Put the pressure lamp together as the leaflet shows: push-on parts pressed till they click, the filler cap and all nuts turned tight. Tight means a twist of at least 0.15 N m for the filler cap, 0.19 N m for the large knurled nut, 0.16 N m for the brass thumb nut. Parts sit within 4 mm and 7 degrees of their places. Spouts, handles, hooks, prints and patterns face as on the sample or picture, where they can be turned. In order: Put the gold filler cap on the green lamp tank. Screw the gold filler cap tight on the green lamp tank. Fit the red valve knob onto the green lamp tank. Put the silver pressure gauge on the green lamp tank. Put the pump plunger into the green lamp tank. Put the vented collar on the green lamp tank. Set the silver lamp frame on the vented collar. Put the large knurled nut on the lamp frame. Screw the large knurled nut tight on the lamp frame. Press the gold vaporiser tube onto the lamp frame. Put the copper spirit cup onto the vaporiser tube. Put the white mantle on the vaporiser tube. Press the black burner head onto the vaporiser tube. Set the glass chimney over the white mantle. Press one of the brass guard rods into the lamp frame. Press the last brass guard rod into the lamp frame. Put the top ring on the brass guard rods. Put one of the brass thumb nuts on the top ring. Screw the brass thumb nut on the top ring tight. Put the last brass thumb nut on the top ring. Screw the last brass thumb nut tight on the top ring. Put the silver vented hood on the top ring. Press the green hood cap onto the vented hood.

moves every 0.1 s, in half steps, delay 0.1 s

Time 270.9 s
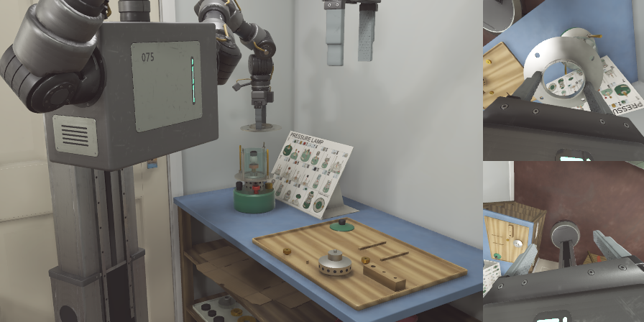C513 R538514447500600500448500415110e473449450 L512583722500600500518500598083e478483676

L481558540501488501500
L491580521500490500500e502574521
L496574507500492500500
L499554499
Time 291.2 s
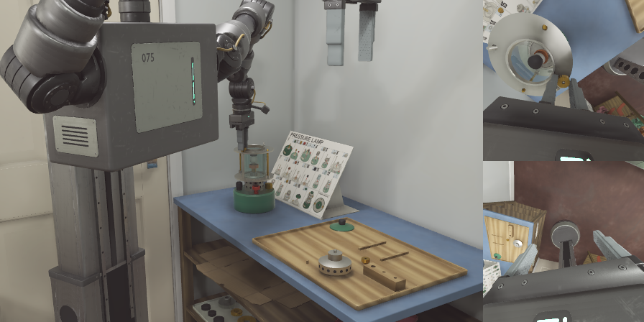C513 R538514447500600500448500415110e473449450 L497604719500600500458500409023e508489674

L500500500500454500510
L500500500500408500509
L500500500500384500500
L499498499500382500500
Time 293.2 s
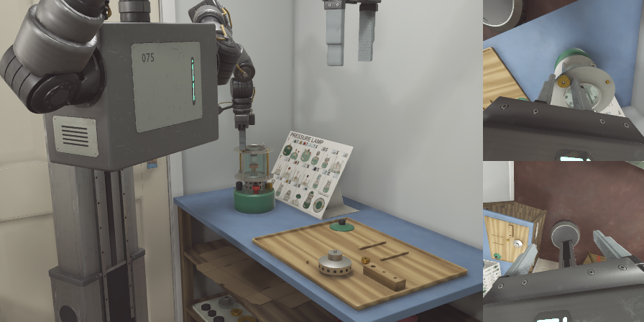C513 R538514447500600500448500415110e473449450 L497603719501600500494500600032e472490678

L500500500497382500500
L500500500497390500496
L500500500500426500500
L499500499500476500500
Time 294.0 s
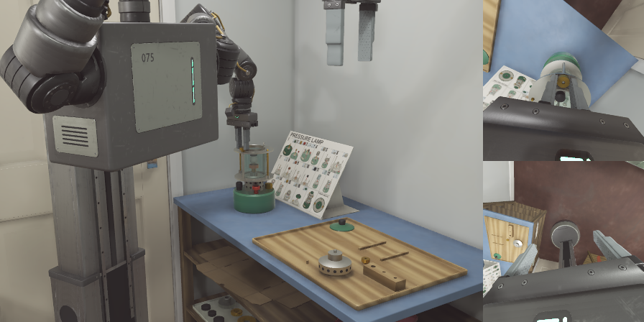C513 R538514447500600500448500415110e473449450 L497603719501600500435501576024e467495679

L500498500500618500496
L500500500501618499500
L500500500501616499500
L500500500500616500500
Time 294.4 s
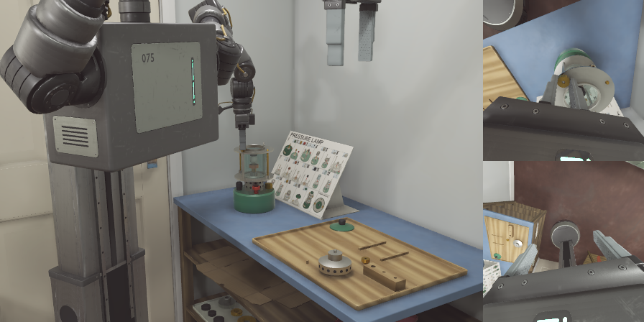C513 R538514447500600500448500415110e473449450 L497603719501600500512500599023e473489678

L500500500503618500500
L500500500503618500500
L500500500503618500500
L500500500501620499500
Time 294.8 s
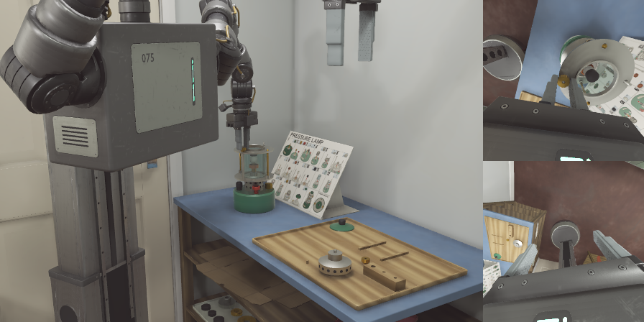C513 R538514447500600500448500415110e473449450 L497603719501600499581500558023e481486677

L500500500501618499500
L500500500501616499500
L500500500501618499500
L500500500501618499500
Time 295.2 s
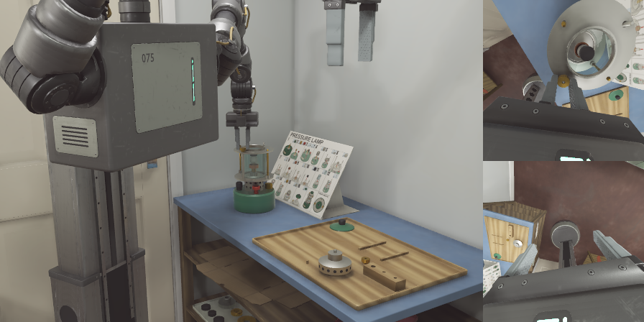C513 R538514447500600500448500415110e473449450 L497603719500600500598500479023e490484676

L500500500500618500500
L500500500500618500500
L500500500500618500500
L500500500500618500500
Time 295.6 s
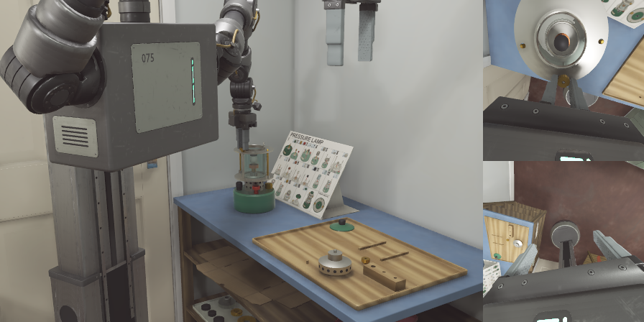C513 R538514447500600500448500415110e473449450 L497604719500600500549500413023e499485675

L500500500500618500500
L500500500500610500500
L499500499500572500500
hold
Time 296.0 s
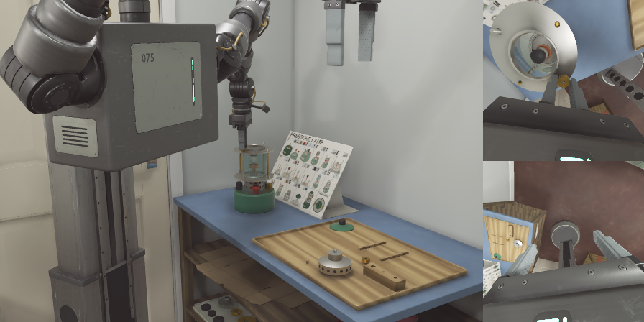C513 R538514448500600500448500415110e473449450 L497604719500600500463500407023e508488674

hold
hold
L500500500500454500510
L500500500500408500509
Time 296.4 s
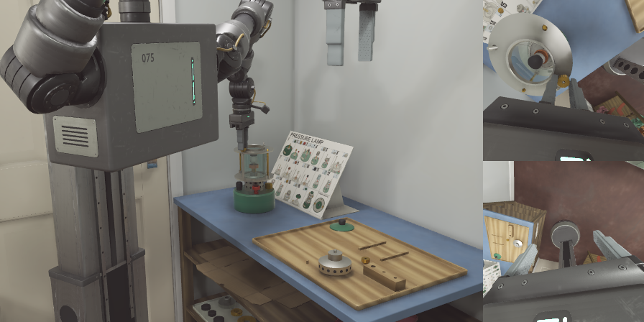C513 R538514447500600500448500415110e473449450 L497604719500600500458500409023e508488674

L500500500500384500500
L499498499500382500500
L499498499500382500500
L499498499500382500500
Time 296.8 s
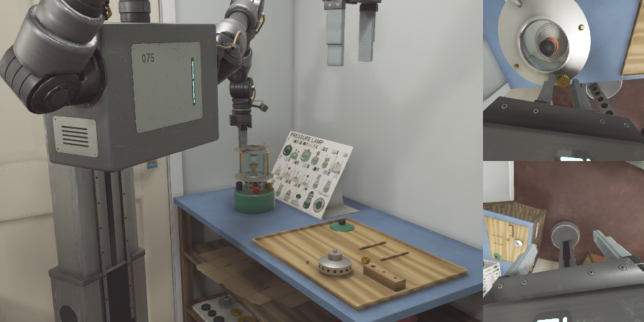C513 R538514447500600500448500415110e473449450 L497604719500600500529500404032e501485675

L500500500500382500500
L500500500499384501500
L500498500499382501500
L500498500500382500500
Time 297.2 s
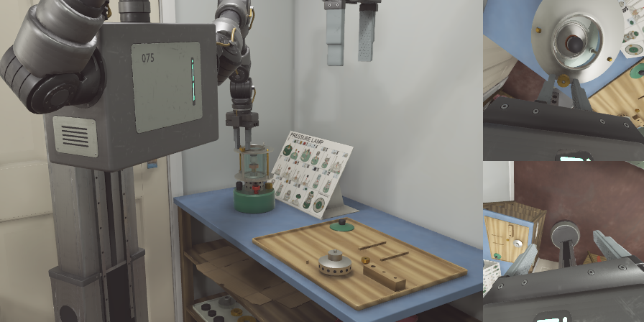C513 R538514447500600500448500415110e473449450 L497604719501600500590499457032e492484676

L500500500500382500500
L500500500500384500500
L500498500500384500500
L500498500499382501500
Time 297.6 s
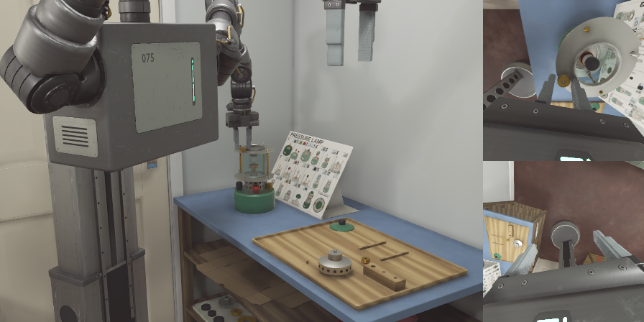C513 R538514447500600500448500415110e473449450 L497603719501600500593499538032e483485677

L500500500499384501500e469514504
L500500500500384500500
L500500500500384500500
L500500500500382500500
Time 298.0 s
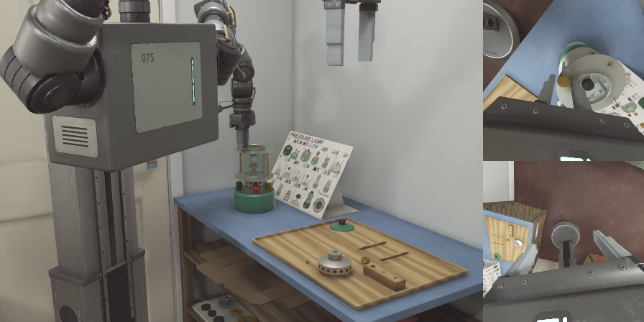C513 R538514447500600500448500415110e473449450 L497603719501600500535500594032e476488678

L499500499499382501500
L499498499500384500500
L500500500500384500500
L500500500499390499496
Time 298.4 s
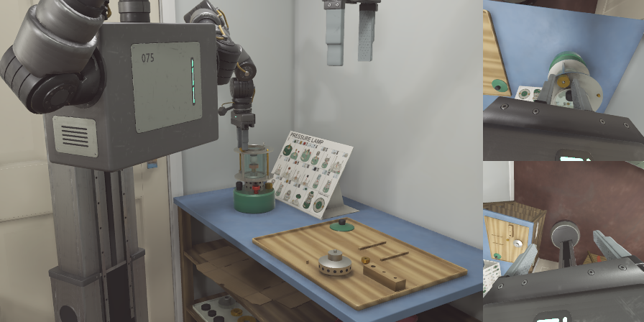C513 R538514447500600500448500415110e473449450 L497603719500600500454500589032e468493679

L500500500499428499500
L500498500500476500496
L500500500500538500500
L501500499500588500496e530472498
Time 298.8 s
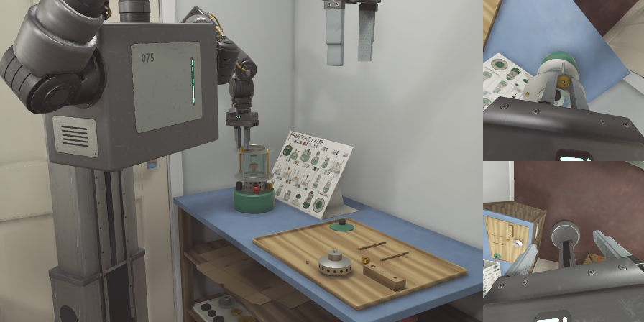C513 R538514448500600500448500415110e473449450 L497603719501600500416501554024e464497679

L500500500500614500500
L500500500501620501500
L500500500501618501496
L500500500500618500500
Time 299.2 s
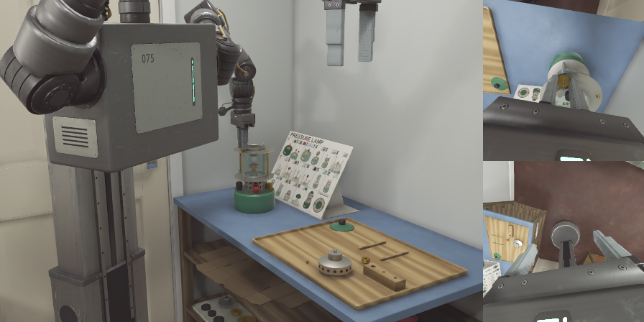C513 R538514447500600500448500415110e473449450 L497603719501600500470501596023e470492678

L500500500501618499500
L500500500501618499500
L500500500503618500500
L500500500503616500500
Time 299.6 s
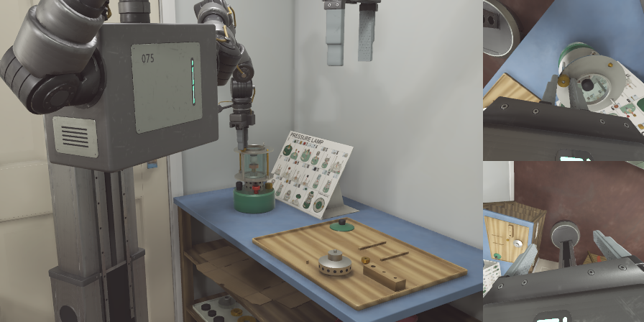C513 R538514447500600500448500415110e473449450 L497603719501600499552500586023e478487678

L500500500501616499500
L500500500501618499500
L500500500501618499500
L500500500501618499500
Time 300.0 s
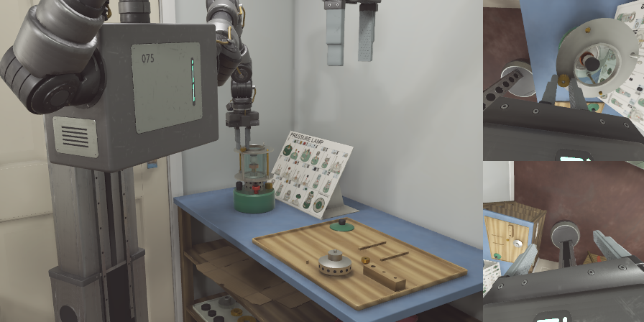C513 R538514447500600500448500415110e473449450 L497603719500600499598500520023e486485677

L500500500501616499500
L500500500501618499500
L500500500500618500500
L500500500500618500500
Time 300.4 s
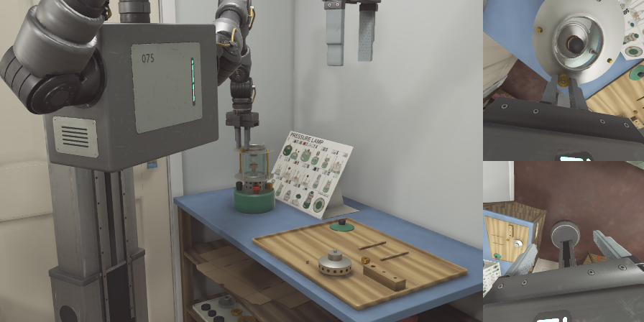C513 R538514447500600500448500415110e473449450 L497603719500600500581500441023e494484676

L500500500500618500500
L500500500500618500500
L500500500500618500500
L500500500500610500500
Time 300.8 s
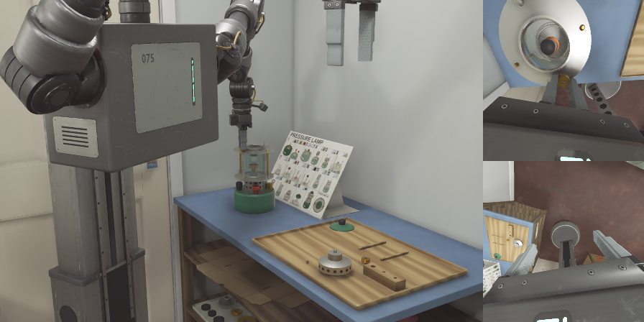C513 R538514448500600500448500415110e473449450 L497603719500600500510500401023e503486675

L500500500500570500500
L500500500500528500500
hold
hold
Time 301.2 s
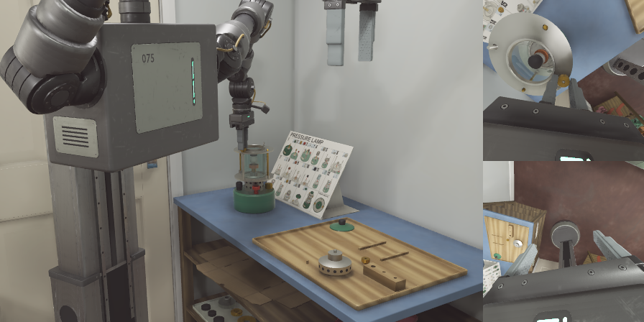C513 R538514447500600500448500415110e473449450 L497603719500600500459500409023e508488674

hold
L500500500500454500510
L500500500500408500509
L499500499500384500500
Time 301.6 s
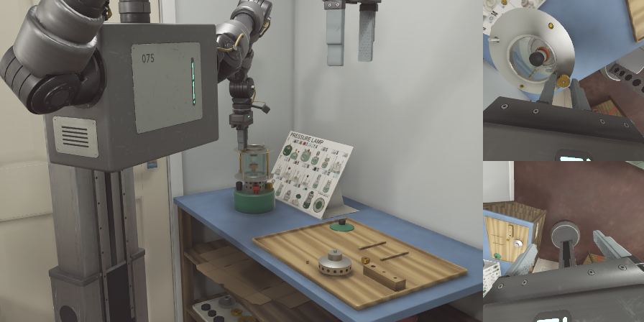C513 R538514447500600500448500415110e473449450 L497603719500600500478500403033e507488674

L499500499500382500500
L499498499500382500500
L499498499499382501500
L500498500499382501500
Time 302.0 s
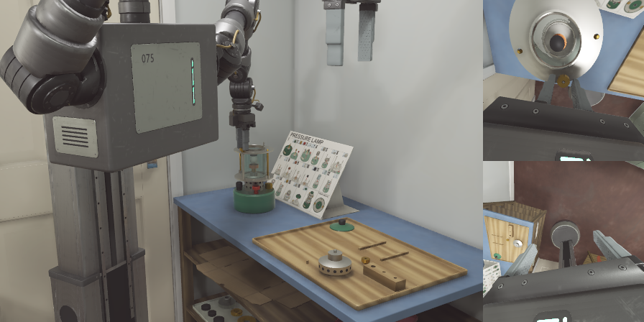C513 R538514447500600500448500415110e473449450 L497603719501600500557499418032e499485675

L500500500500384500500
L500500500500382500500
L500500500500382500500
L500498500499384501500
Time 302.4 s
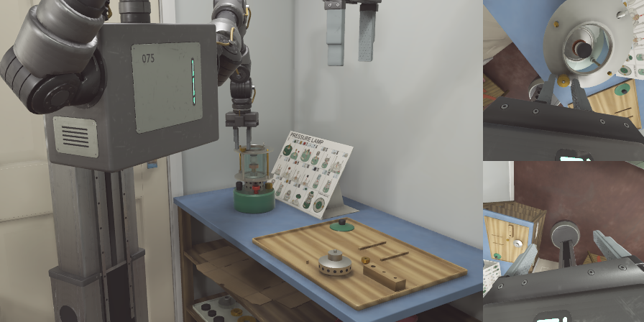C513 R538514447500600500448500415110e473449450 L497604719501600500600499498032e488484677

L500498500499384501500
L500500500500384500500
L500500500500382500500
L499500499500384500500
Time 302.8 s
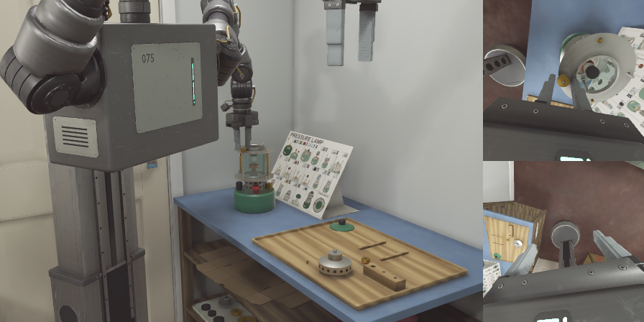C513 R538514447500600500448500415110e473449450 L497603719501600500577499564032e481486677

L499498499499384501500
L500498500499382501500
L501500501500384500500
L500500500500382500500e472520504
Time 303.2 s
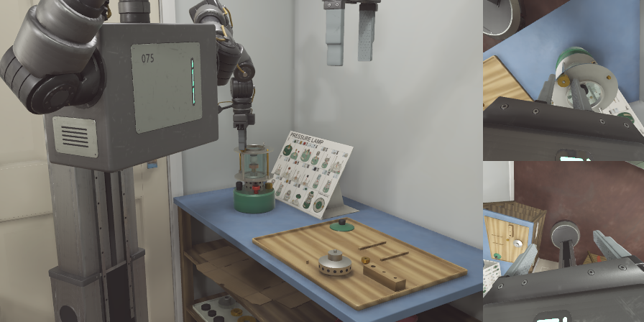C513 R538514447500600500448500415110e473449450 L497603719501600500505500600032e473489678

L500500500500382500500
L499500499499382501500
L500500500499390499497
L500500500500426500500
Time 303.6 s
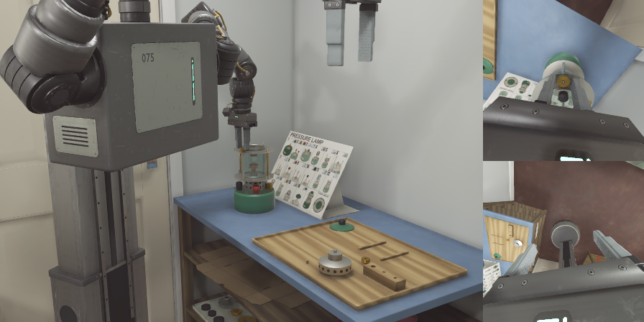C513 R538514447500600500448500415110e473449450 L497603719500600500430500571032e467494679

L500500500500474500497
L500498500500538500500
L500498500500588500497
L500500497500614500500
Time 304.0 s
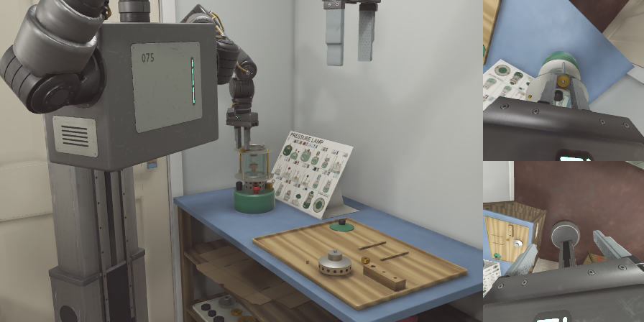C513 R538514448500600500448500415110e473449450 L497603719501600500427501569024e465496679

L499500499500618500497
L499500499500618500500
L499500499500618500500
L499500499501618501500
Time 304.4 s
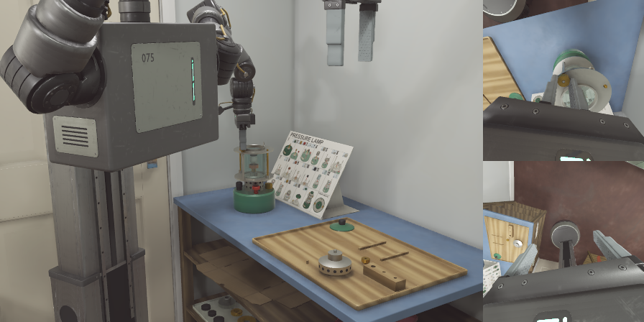C513 R538514447500600500448500415110e473449450 L497603719501600500502500600023e471491678

L500500500503618500500
L500500500500618500500
L500500500500618500500
L500500500503616500500
